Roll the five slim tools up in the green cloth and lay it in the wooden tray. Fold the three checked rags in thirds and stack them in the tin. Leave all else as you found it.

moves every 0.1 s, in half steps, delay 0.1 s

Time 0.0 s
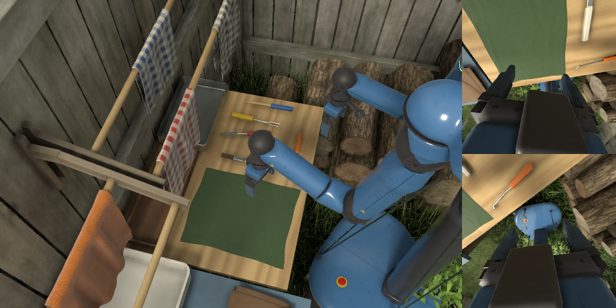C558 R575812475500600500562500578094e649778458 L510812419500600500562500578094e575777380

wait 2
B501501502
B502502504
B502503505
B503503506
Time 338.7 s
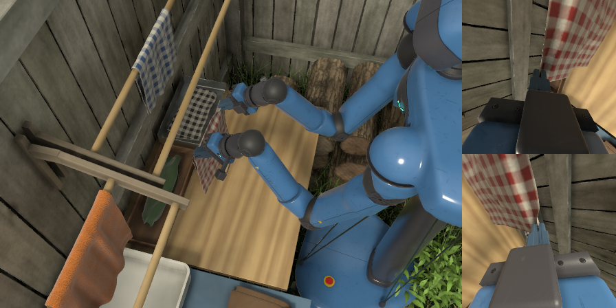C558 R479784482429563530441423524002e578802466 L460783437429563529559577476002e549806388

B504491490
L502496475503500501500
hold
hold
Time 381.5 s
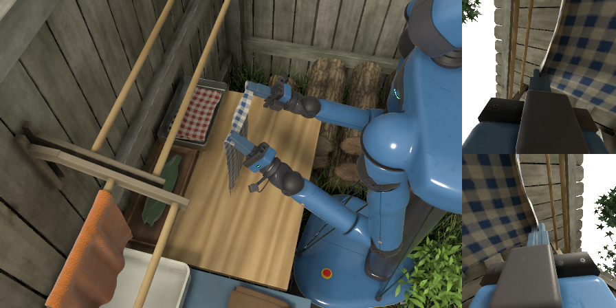C558 R501761477413451500548414486002e629813478 L488761431425450544451586514002e599810367

hold
hold
hold
hold
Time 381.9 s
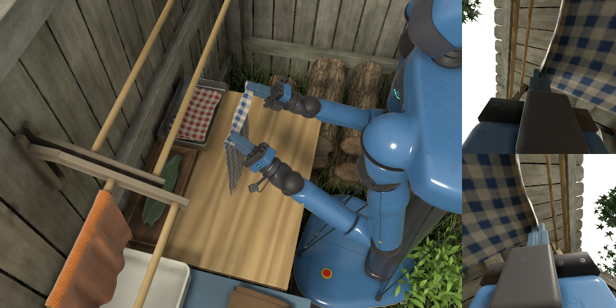C558 R501761477413451500548414486002e629813478 L488761431425450544451586514002e599810367

hold
hold
hold
hold
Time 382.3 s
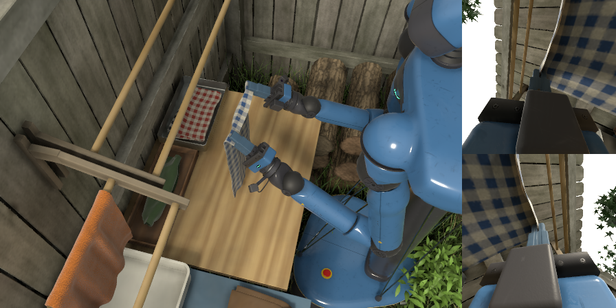C558 R501761477413451500548414486002e629813478 L488761431425450544451586514002e599810367

hold
hold
hold
hold
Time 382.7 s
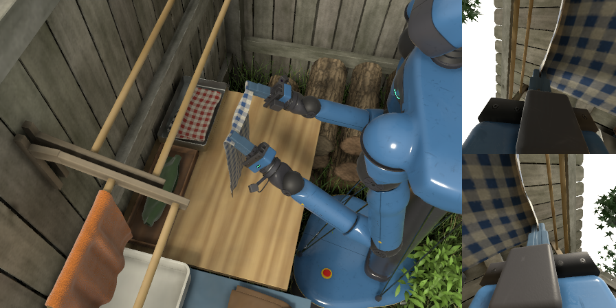C558 R501761477413451500548414486002e629813478 L488761431425450544451586514002e599810367

hold
hold
hold
hold
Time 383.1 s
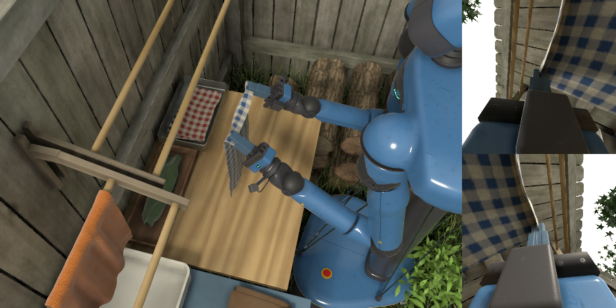C558 R501761477413451500548414486002e629813478 L488761431425450544451586514002e599810367

hold
hold
hold
hold
R496500500499498498500 L495500502499500498500
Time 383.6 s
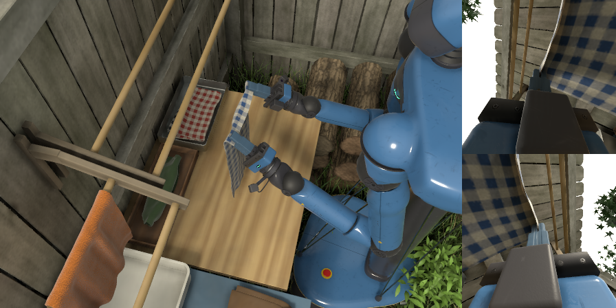C558 R501761477413451500548414486002e629813478 L488761431425450544451586514002e599810367

R488500503498500496500 L488500503498500496500
R479500507499500494500 L478500505498500495500
R471500509499500492500 L471500509499498492500
R462500513496500491500 L461500511498498490500
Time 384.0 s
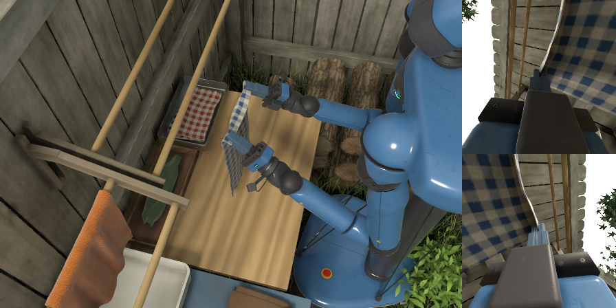C558 R498761478411454500546412487002e625813478 L485761432423453544454588513002e596811369

R456502513496502491500 L456502513498498490500
R452502515497502488500 L451502513497498488500
R450502516496502486500 L449502514496500486500
R450502516495502485500 L449502514495500485500
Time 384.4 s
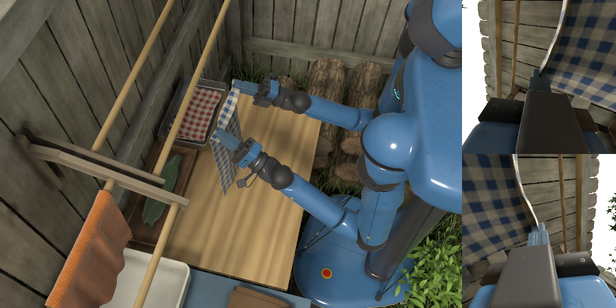C558 R489761480409460502540409488002e618813478 L476761435420459543460591511002e589812373

R450504516495502485500 L449502514495498485500
R452502515495502485500 L451502513497498484500
R454502514495500485500 L456502513497500484500
R462502513495500485500 L461502511496500486500
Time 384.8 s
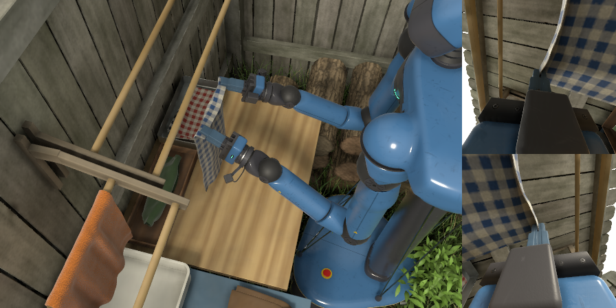C558 R478762484405470504530405491002e607812478 L465761438415470544470595509002e579813379

R469504510496500486500 L468502508496498486500
R478504505497502488500 L478504505496498486500
R486504504497500488500 L486504504497500488500
R496506500495500489500 L496506502498500490500
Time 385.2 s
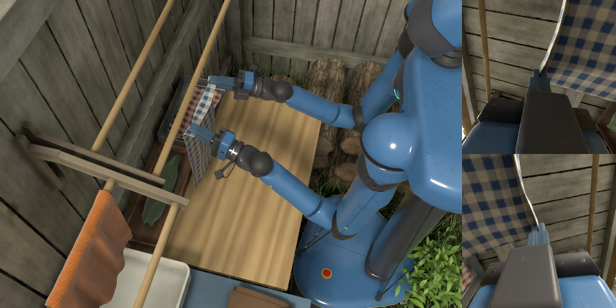C558 R471763486402481506519402494002e599810479 L457762440412481544481598505002e571813383

R504510498496500491500 L504510500496500491500
R512516497499500492500 L510516498496502491500
R515522495499498492500 L514522496499502492500
R517526494499498492500 L517526494499500492500
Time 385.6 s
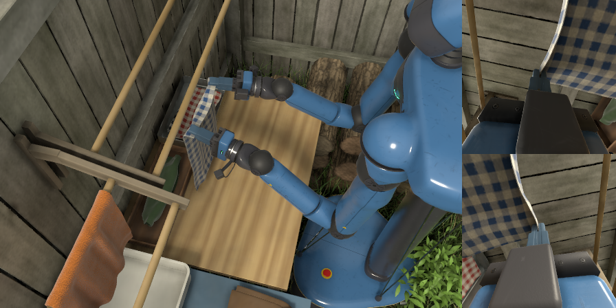C558 R471765486401487506513401496002e600810479 L458765440412487545487599503002e571813383

R517528494498500490500 L519530494497500493500
R519530494496500491500 L519530494496502491500
R521530493496498491500 L522530495498502490500
R524530494497498488500 L524528494497500488500
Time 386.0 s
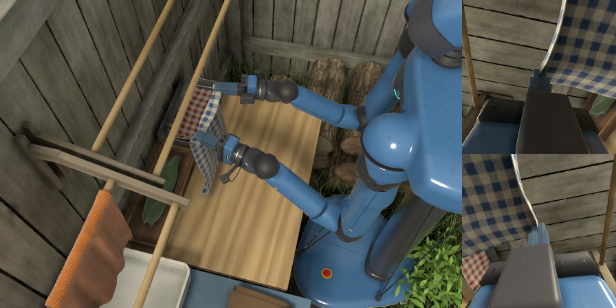C558 R475771484400494505506400498002e605811478 L462771439411494546494600502002e576813380

R524528494497500488500 L524528494496500486500
R527528492496500486500 L525528493496502486500
R529528491495498485500 L529530491496502486500
R531532490495498485500 L533532490495500485500
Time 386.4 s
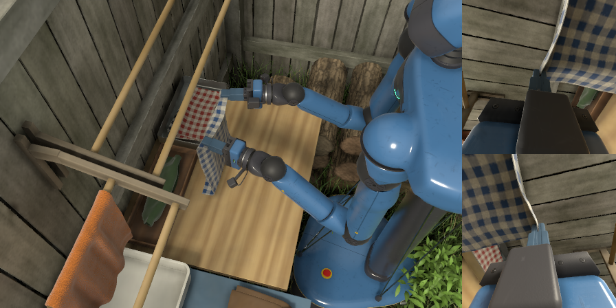C558 R481778483400504504496400501002e612812478 L468778437412504547504600499002e583813376

R535532491495500485500 L535532491495500485500
R537532490496500482500 L537532490494500483500
R536532488496500482500 L538532487494500483500
R538536487494500483500 L538536487494500483500
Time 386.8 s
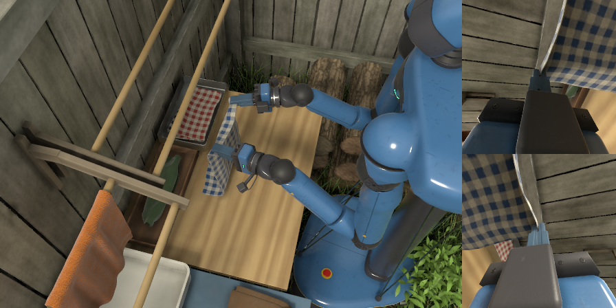C558 R488785481401515504485401504002e617813478 L475785435413515546515599495002e588812374

R539538489494500483500 L539538489495500480500
R539538489494500481500 L539538489495500480500
R541540488495502480500 L539540489494500481500
R541544488495502480500 L539544489494500481500
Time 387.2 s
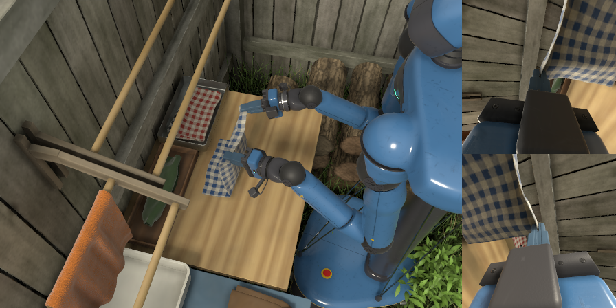C558 R497793478404528503472404508002e624813478 L483793432416529545528596492002e595811369

R541548488495502480500 L541548488494500481500
R541552488495502478500 L543552487493498479500
R542556486494502476500 L544556487492498477500
R544558487494502476500 L544558487492498477500
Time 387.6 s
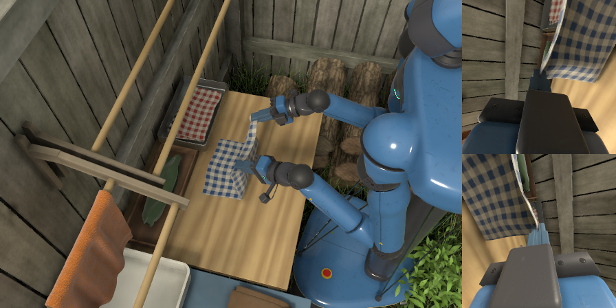C558 R507805475411545503456411513002e632813478 L493805429421545542544589487002e602808363

R544558487494502476500 L544560487492498477500
R544558487496502476500 L545558488492498477500
R544558487496504477500 L545556488492498477500
R544554487497504479500 L543554487493498479500
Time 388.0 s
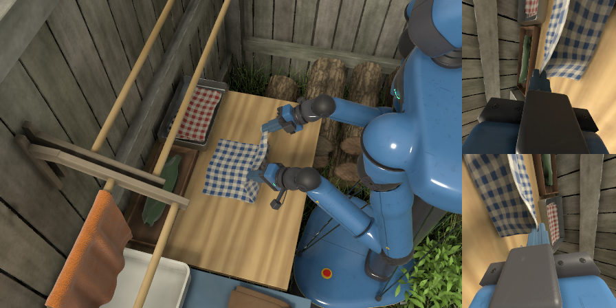C558 R517818472420560503441421517002e638812480 L503818427430560538558579483002e606806358

R543550489495502480500 L543550487494498481500
R543546487495500480500 L543546487493498484500
R543544487496500482500 L543544487493500484500
R544542487496502482500 L544544487494500483500
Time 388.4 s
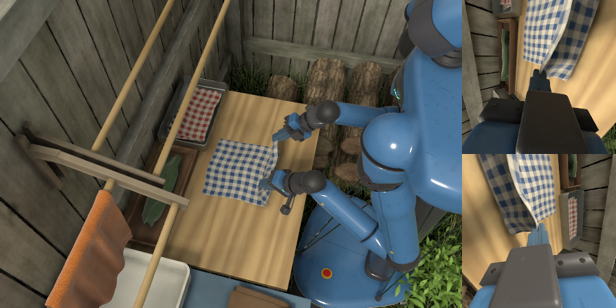C558 R525828470428570502432429520002e642811481 L512827424437570534568571480002e608804354

R546544486496502482500 L546544486494500483500
R548544485496502482500 L549544487494500483500
R548544485496500482500 L549544487494498483500
R547540488497500484500 L546540486494498483500
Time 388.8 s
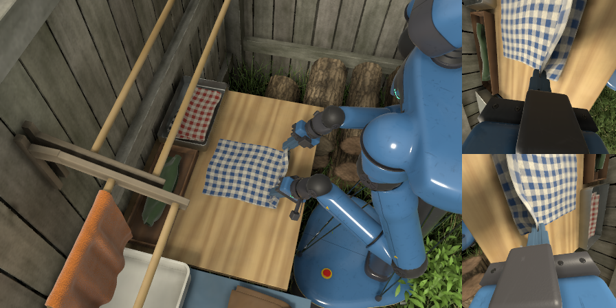C558 R537838467439580501423441523002e649809484 L523838421447579530577560477002e611800346

R545538488497502484500 L544538487495500485500
R541534488498502486500 L541536488494500487500
R536532488497500488500 L537532490494500487500
R533528490497500488500 L532526492497500488500
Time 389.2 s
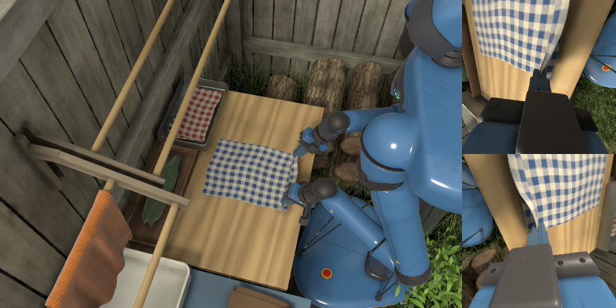C558 R546846464448586500417450524002e653807487 L533847418456586527583550476002e610798341

R527522492498500490500 L527520492498500490500
R517514494499500494500 L519514494498500495500
R510508498500500496500 L512510497498500496500
R506504499
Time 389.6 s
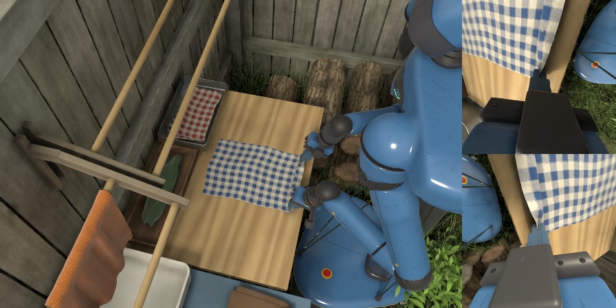C558 R551851462453588499414455525002e654807488 L537851416461588525586545475002e610797339

hold
hold
hold
hold
R499498498500500500511 L502498499500500500511
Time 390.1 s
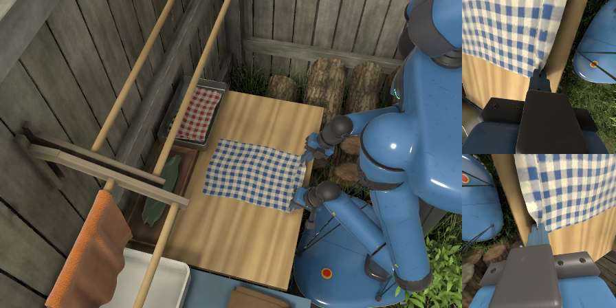C558 R552851462454589499414456525002e654807488 L538851416462589525586544475002e610797339

R502496499500500500524 L504498498500500500524
R504496498 L504496498
R504494498500500500525 L504492500500500500525
R504486498 L504486500
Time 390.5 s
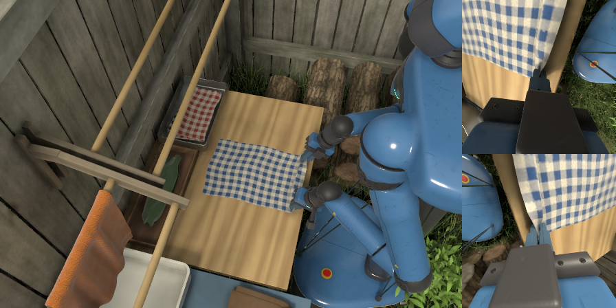C558 R552851462454589499414456525014e654807488 L538851416461589525586544475002e609797338

R504480500499500498500 L504480498499500498517
R504474500 L504474498
R504470498499500498503 L504470498499500498500
R504474498 L504474498
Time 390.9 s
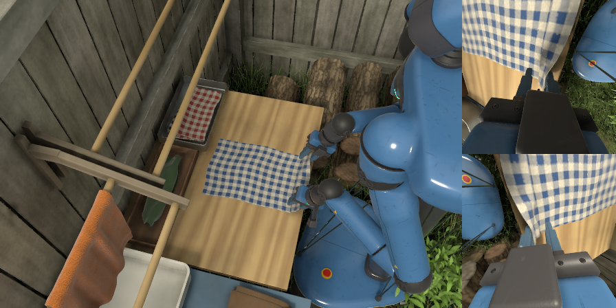C558 R553847462455589499414457525027e654807489 L539847416462589525586544475029e609797337

R502480499499500498500 L502482499499500498500
R496488502500500496500 L496490502498500495500
R486496504500502491500 L488496503495498494500
R477500508501502487500 L477498508491498491500
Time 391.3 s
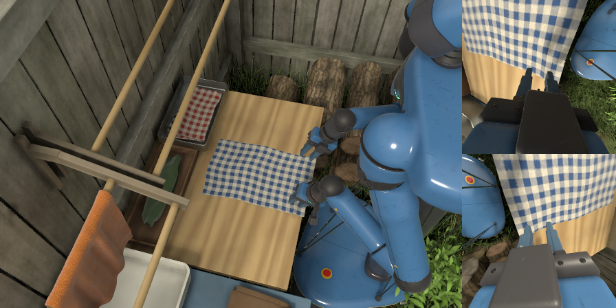C558 R553842462457590499413458525030e652807488 L540842416464590524587541474029e609797339

R470500511502502484500 L469500510490498487500
R464502512503502481500 L463502510489498485500
R463502510503502481500 L461500511489498485500
R466498511503502481500 L466498511489498485500
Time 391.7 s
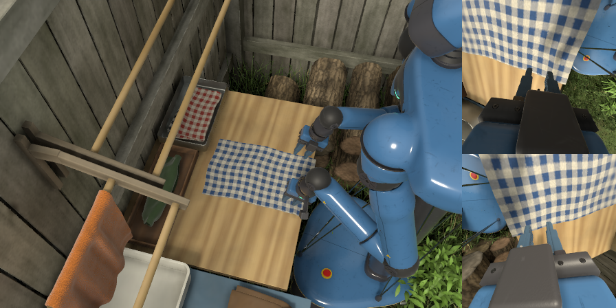C558 R546842464469595500408470526030e636812481 L532842418473595516591530473029e602807356

R470498511501502482500 L468500508489498485500
R474504510501502482500 L475504507491498484500
R475512509501502482500 L476510506491498484500
R477518508499502483500 L478518505491500484500
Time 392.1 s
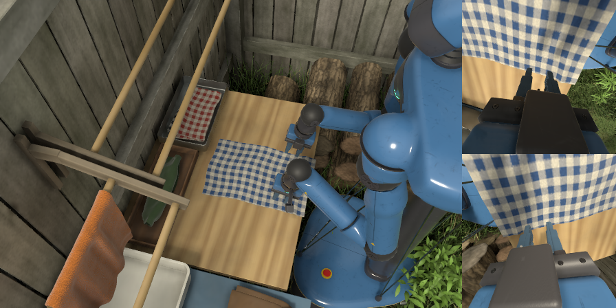C558 R540843466481598501406481527030e625813478 L526843420483598509594519472029e594810365

R478524510499500483500 L478524505491500484500
R480528509499500483500 L481528506492500486500
R483526506498500486500 L485526505494500487500
R488520503500500489500 L490520502496500491500
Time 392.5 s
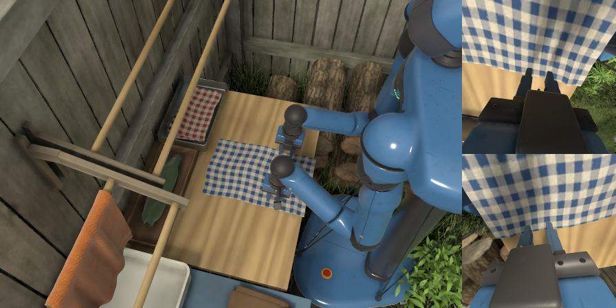C558 R535849468496600500404496528030e613813477 L521849421496600502596505472029e584813374

R495514502499500494500 L494514501498500495500
R496506502 L498506501498500496500
hold
R500500500500500500500
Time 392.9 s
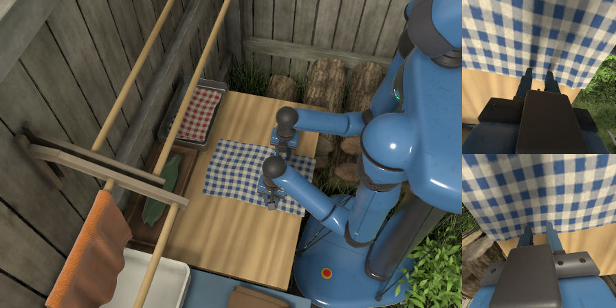C558 R533851469500600500404500528030e610812476 L520851421500600500596500472029e582813376

L500500500
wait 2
R502502499 L500504500
R502510499 L500510500
R500516500 L500514500
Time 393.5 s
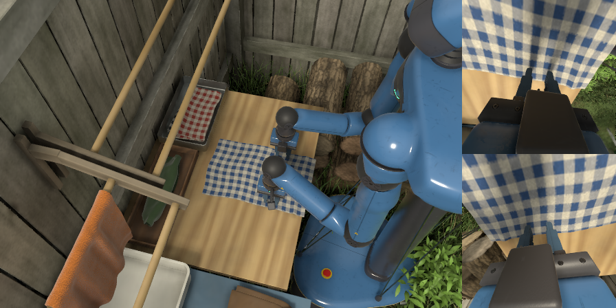C558 R533852469500600500404500528030e611812476 L520852421500600500596500472029e583813376

R500516500 L500516500
L498514501
R500500500 L498508501
hold
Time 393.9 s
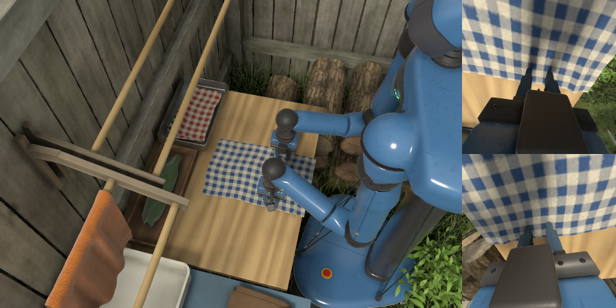C558 R533854469500600500404500528030e611812476 L520854421500600500596500472029e583813376

R498502501
R498504501 L500506500
L500504500
R498506501500500500496 L498504501500500500497
R496504502 L496504502
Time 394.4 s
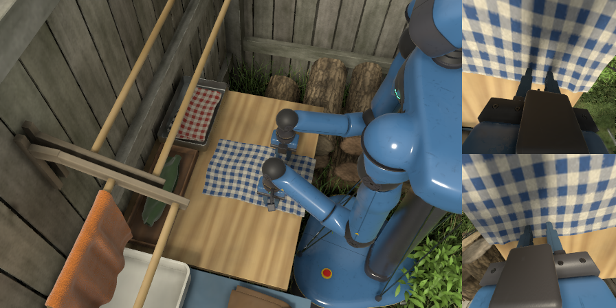C558 R533854469500600500404500528030e611812476 L520854421500600500596500472029e583813376

R495504502500500500490 L495504502500500500492
R493504503 L494504501
R495504502500500500497 L494506501500500500497
R495504502 L494506501
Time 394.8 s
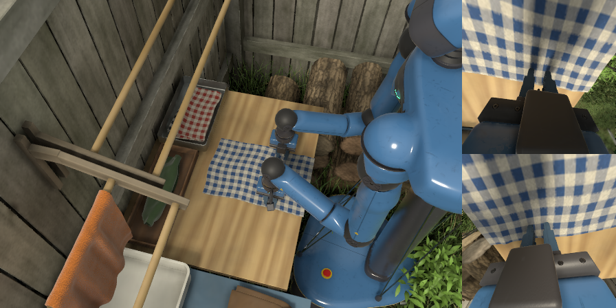C558 R532854469500600500404500528018e610812476 L519854422500600500596500472019e582813376

R495506502500500500497 L494506501500500500496
R494506501 L494506501
R494506501500500500495 L494506501500500500495
R493506503 L495506502
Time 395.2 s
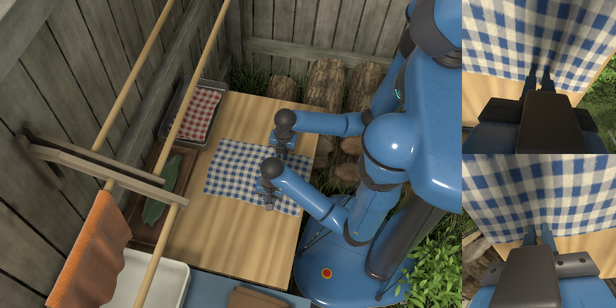C558 R532854469500600500404500528011e609812476 L518854422500600500596500472012e581813377

R493506503500500500497 L494506501500500500497
R493504503 L492506501
R493504503500500500497 L492506501500500500496
R493506503 L494506501
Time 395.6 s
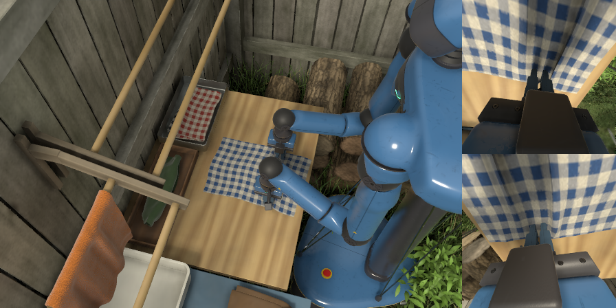C558 R530854470500600500404500528007e608812476 L517854422500600500596500472008e581813377

L496506500
hold
L496508500
hold
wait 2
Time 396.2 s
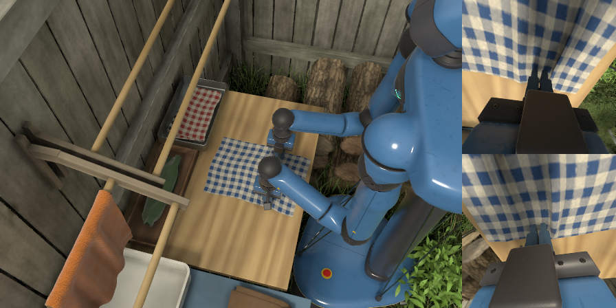C558 R530854470500600500404500528007e608812476 L517854422500600500596500472008e580813378

hold
L497506499
hold
hold
L497508499
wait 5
L499506498
hold
L497508499
hold
R498506501
hold
hold
hold
L499506498
hold
hold
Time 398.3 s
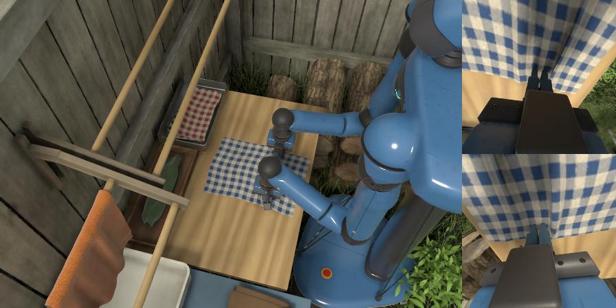C558 R530854470500600500404500528007e608812476 L517854422499600500596500472008e580813378

L497508499
hold
hold
hold
hold
hold
L499506498
hold
hold
L497508499
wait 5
L499506498
hold
L497508499
hold
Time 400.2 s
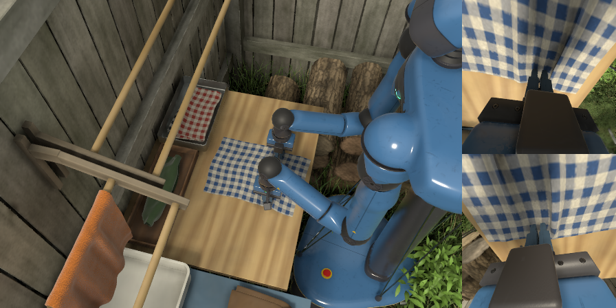C558 R530854470500600500404500528007e608812476 L517854422500600500596500472008e580813378

hold
hold
L499506498
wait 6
L497506499
R496498502501500502500 L496498500502500504500
R493488503501500506500 L492486501503500507500
R489472505503502512500 L488472503503500512500
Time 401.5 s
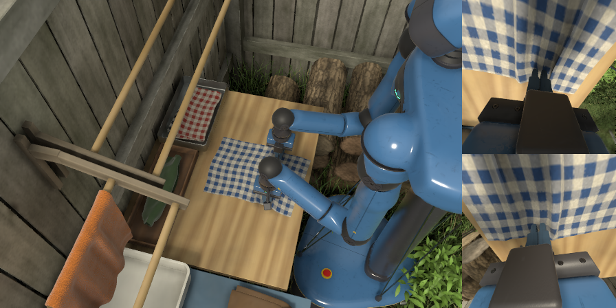C558 R529853470498600500404498528003e608812476 L516853423497600501596503472003e581813377

R485458507506502517495 L484458503505500515495
R485452505506500519500 L484452503506498517500
R485454505506500517500 L485454505506498517500
R489464505504500514500 L488464503504500514500
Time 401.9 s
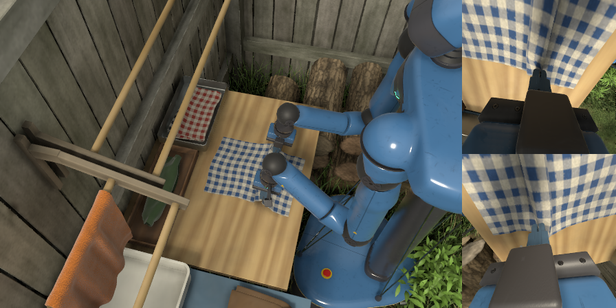C558 R526843471485599505405484528002e610812476 L512843424485599505595516473002e582813376

R492476501502500510500 L490476502502500510500
R495488502 L495488502
hold
hold
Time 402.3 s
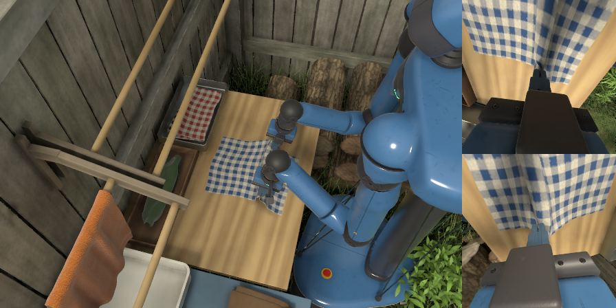C558 R525840472480598505406480528002e610812476 L511840424480598506594520473002e582813376

hold
hold
hold
R500502500 L499502498
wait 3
R496494502501500502500 L496492500501500502500
R493486503502500505500 L492484501501500506500
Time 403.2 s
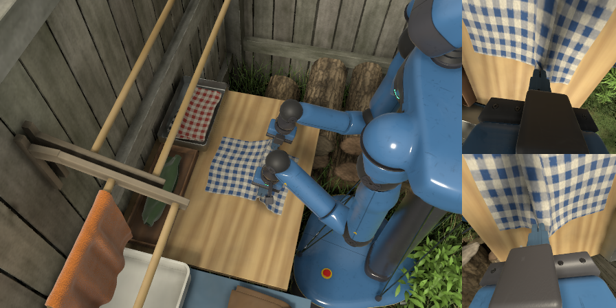C558 R525840471480598505406480528002e610812476 L511840424480598506594521473002e582813376

R483474506504500509500 L485474505502500510500
R477462508504500514500 L477464508503500512500
R469452510505500515500 L469452510505500515500
R464444512506500517500 L464444512504500518500
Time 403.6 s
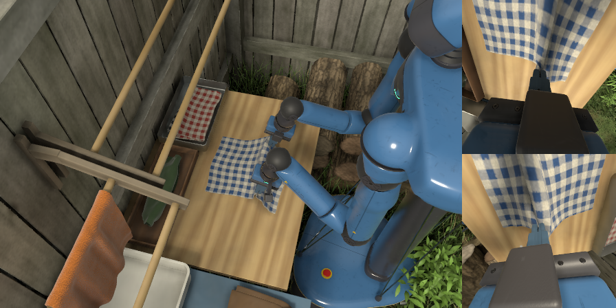C558 R521835473474596507408473527002e609812476 L508835425474596508593527474002e580813377

R460438514506498519500 L460438514505500520500
R458434514508500523500 L458434514505500522500
R456432515508500523500 L456432515506500524500
R456430513506500524500 L456430515506500524500
